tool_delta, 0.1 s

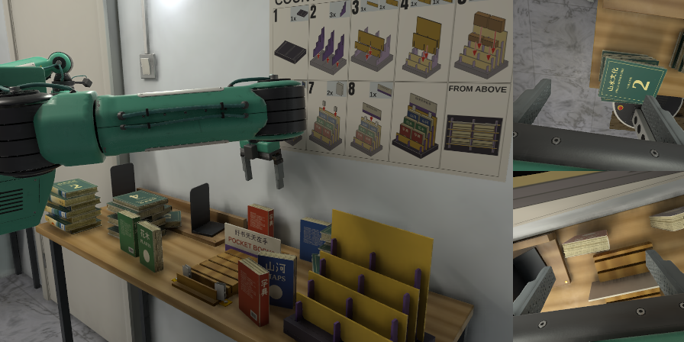R 19 300 1127, 11 98 13, 71 1 -70, 110. L -637 187 1415, 1 100 1, 73 0 -69, 110. Base. Camera 1283, 0 24 97, 100 1 0

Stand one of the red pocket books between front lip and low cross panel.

R504479530500502500501 L500500500 B500500500
